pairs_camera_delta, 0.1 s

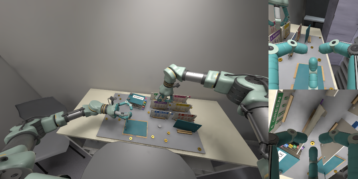R 210 77 658, 1 71 70, -15 70 -70, 24, tips 0 -21 133, 17 10 132, -17 10 132. L -13 137 533, 99 10 -11, -11 3 -99, 25, tips 0 20 133, 18 -10 132, -17 -10 132. Base. Camera 629, 0 -75 -67

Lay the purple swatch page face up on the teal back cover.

R: position x=-1 y=+2 z=+2 grip=+1 thumb thumb_x=+0 thumb_y=+0 thumb_z=+0 index index_x=+0 index_y=+0 index_z=+0 middle middle_x=+0 middle_y=+0 middle_z=+0 | L: position x=+0 y=+0 z=-1 rotation rx=+0.0 ry=+0.1 rz=+0.0 grip=+1 thumb thumb_x=+0 thumb_y=+0 thumb_z=+0 index index_x=+0 index_y=+0 index_z=+0 middle middle_x=+0 middle_y=+0 middle_z=+0 | base forward=+0 left=+0 turn_left=+0.0
